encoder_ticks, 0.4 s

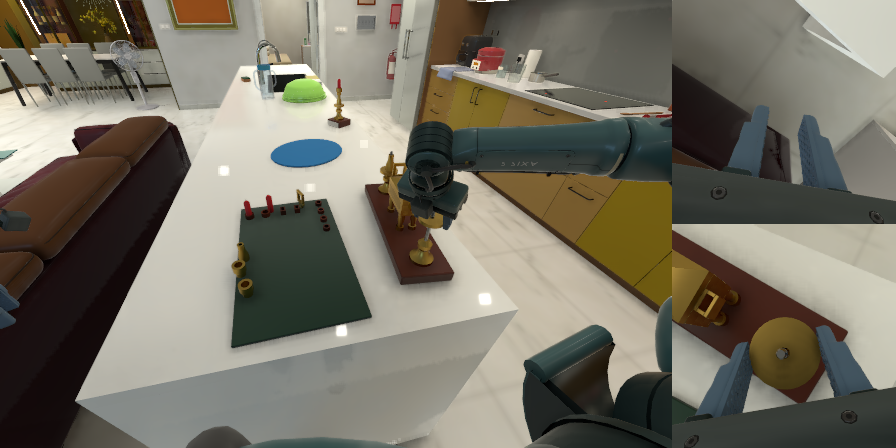R joints 116 65 -118 116 -110 92 112, 448 -387 155, 23 -44 -87, -89 -46 0, 53. L joints 101 53 -105 78 -83 85 -51, 530 361 121, 0 1 -100, -97 -25 0, 27. Torso joints 446. Base. Head -22 38. Camera 109 -32 487, 73 -29 -62, -37 -93 0
3369,2787,701,3371,793,3099,3326,53,3195,2650,849,2941,1107,3016,1467,27,446,0,0,2048,1798,2481

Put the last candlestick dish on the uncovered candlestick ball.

3324,2777,657,3370,745,3040,3368,68,3196,2650,849,2941,1108,3017,1467,27,446,0,0,2048,1799,2481
